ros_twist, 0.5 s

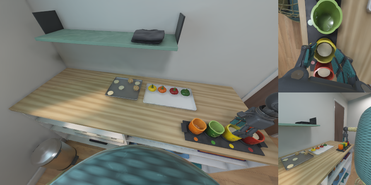R 447 -486 929, 0 -1 -100, 96 -27 0, 58. Base. Head 11 45. Camera 130 14 1437, 69 13 -71, 19 -98 0

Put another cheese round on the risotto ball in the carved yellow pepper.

twist: {linear: {x: -0.003, y: 0.001, z: -0.020}, angular: {x: 0.01, y: 0.00, z: 0.00}}
gripper: {position: 0.000}
cmd_vel: {linear: {x: 0.000, y: 0.000}, angular: {z: 0.000}}
head: {pan: 0.00, tilt: 0.00}
